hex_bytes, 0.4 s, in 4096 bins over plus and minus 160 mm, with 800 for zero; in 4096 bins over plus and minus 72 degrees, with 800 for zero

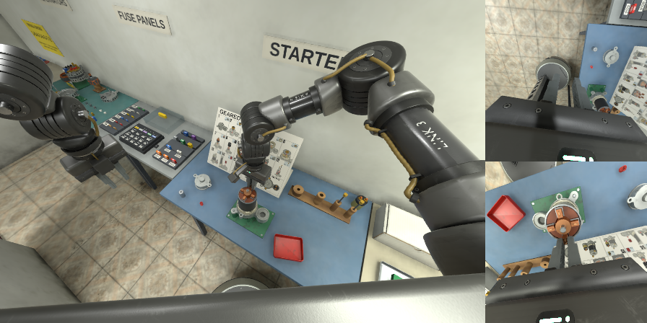R 34 572 350, 0 100 0, -84 0 54, 8. L -342 421 274, 0 100 0, 65 0 76, 26. Base. Camera 777, 0 78 63, 100 0 0

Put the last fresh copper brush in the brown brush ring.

81880B8238018007F0F3B800800800800800800C45800800800
